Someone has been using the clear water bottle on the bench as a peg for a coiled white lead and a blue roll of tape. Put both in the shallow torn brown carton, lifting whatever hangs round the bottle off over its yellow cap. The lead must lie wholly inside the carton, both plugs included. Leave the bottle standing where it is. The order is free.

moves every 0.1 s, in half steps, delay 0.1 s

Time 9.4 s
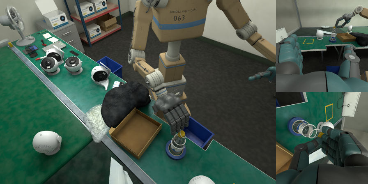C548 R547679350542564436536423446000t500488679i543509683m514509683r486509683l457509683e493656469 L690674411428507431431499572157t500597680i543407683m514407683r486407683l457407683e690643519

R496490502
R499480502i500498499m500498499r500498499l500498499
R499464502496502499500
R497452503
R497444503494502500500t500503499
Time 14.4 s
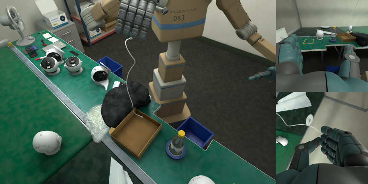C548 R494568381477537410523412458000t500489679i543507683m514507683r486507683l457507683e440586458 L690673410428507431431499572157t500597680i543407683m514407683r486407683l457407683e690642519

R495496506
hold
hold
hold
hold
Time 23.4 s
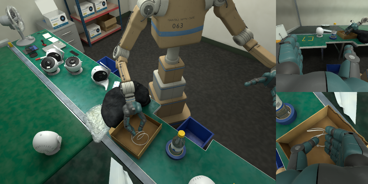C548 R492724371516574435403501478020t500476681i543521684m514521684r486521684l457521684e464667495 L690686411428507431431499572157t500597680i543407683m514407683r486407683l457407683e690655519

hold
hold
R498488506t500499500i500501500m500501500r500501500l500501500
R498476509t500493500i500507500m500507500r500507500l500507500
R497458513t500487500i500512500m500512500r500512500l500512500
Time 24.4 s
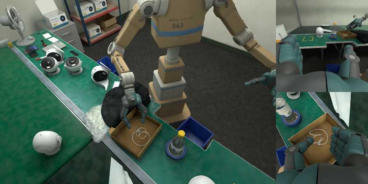C548 R491707376515573433402500478066t500454680i543546683m514546683r486546683l457546683e456662498 L690686411428507431431499572157t500597680i543407683m514407683r486407683l457407683e690655519

R542480496489498504500t500478500i500519500m500519500r500519500l500519500
R561500486486500504500t500478500i500518500m500518500r500518500l500518500
R575508482486500504500t500478500i500517500m500517500r500517500l500517500
R579510483485498506500i500513500m500513500r500513500l500513500
R579508483485500506500t500490499
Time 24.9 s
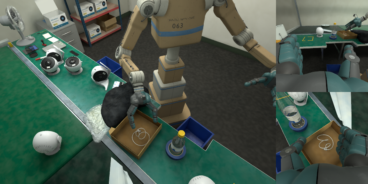C548 R506705373513566426403494477122t500425681i543573684m514573684r486573684l457573684e468670499 L690686410428507431431499572157t500597680i543407683m514407683r486407683l457407683e690655519

R578508485488500505500
R576506488488500505500
R572504490488500505500
R566502493490500505500
R565500495492502504500
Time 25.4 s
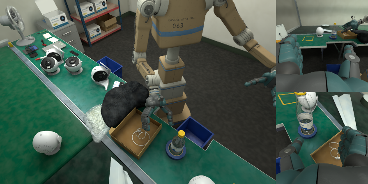C548 R528707369509558419404485478134t500419680i543578684m514578684r486578684l457578684e497681501 L690686411428507431431499572157t500597680i543407683m514407683r486407683l457407683e690655519

R565498495492502504500
R565498495490500505500 L496496502
R564498496492500504500
R559502495493500505500
R544506488495500503500
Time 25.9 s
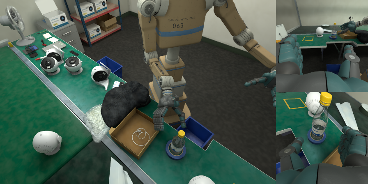C548 R546707367506552414404478481134t500419680i543578684m514578684r486578684l457578684e519682503 L690686411428507431431499572157t500597680i543407683m514407683r486407683l457407683e690655519

R528512482
R511514483
R500510487
hold
R497498500
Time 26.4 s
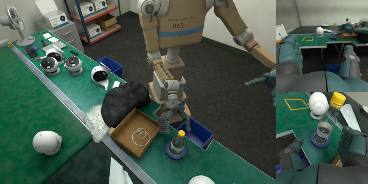C548 R552711362505550414405477481134t500419680i543578684m514578684r486578684l457578684e525681499 L690686410428507431431499572157t500597680i543407683m514407683r486407683l457407683e690655519

R499496502499500502500
hold
hold
R497502497
R498508490
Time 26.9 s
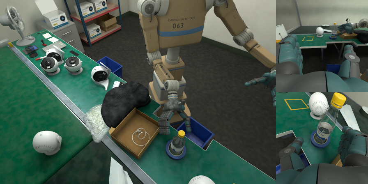C548 R552711362505550413405476481134t500419680i543578684m514578684r486578684l457578684e525681499 L690686411428507431431499572157t500597680i543407683m514407683r486407683l457407683e690655519

R498516480
R498522472
R499526467
R500528466500500497500
R499528467
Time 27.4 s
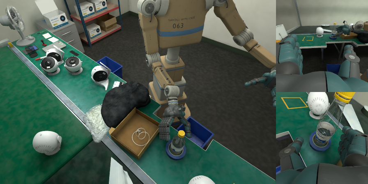C548 R553717355505550413405476481134t500419680i543578684m514578684r486578684l457578684e523680492 L690686410428507431431499572157t500597680i543407683m514407683r486407683l457407683e690655519

R499528470
R499524473
R501520477
R499518483
R498516487
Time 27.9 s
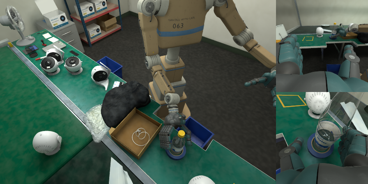C548 R553725347506550413405477481134t500419680i543578684m514578684r486578684l457578684e522677482 L690686410428507431431499572157t500597680i543407683m514407683r486407683l457407683e690655519

R498514487
R499512489
R498508493
R498504496
hold
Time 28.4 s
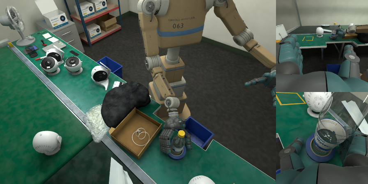C548 R553730343506550413405477481134t500419680i543578684m514578684r486578684l457578684e522675476 L690686410428507431431499572157t500597680i543407683m514407683r486407683l457407683e690655519

hold
Rt500503500i500498500m500498500r500498500l500498500
Rt500508500i500493500m500493500r500493500l500493500
Rt500512500i500489500m500489500r500489500l500489500
Rt500512500i500489500m500489500r500489500l500489500
Rt500511500i500489500m500489500r500489500l500489500
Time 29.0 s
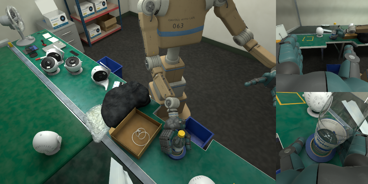C548 R553730343506550413405477481119t500426681i543571684m514571684r486571684l457571684e522674476 L690686411428507431431499572157t500597680i543407683m514407683r486407683l457407683e690655519

Rt500502500i500501500m500501500r500501500l500501500
Rt500506501i500499500m500499500r500499500l500499500
Rt500515501i500496500m500496500r500496500l500495500
Rt500526499i500489500m500489500r500489500l500489500
Rt500525499
